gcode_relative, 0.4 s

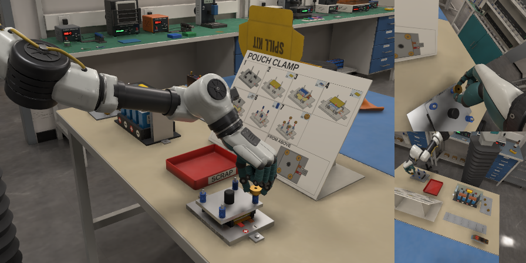R 275 -804 76, 0 0 -100, 12 -99 0, 10, tips 14 29 125, 17 64 126, 6 44 70, -10 41 62, -22 41 57. Base. Camera -400 -1070 514, 79 47 -40, 51 -86 -1

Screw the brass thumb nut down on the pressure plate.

G91 G1 X0.0 Y0.0 Z0.0 A0.0 B0.0 C0.0 S17.2
M100 (thumb) -6.9 -15.0 2.9
M100 (index) 1.3 14.4 2.8
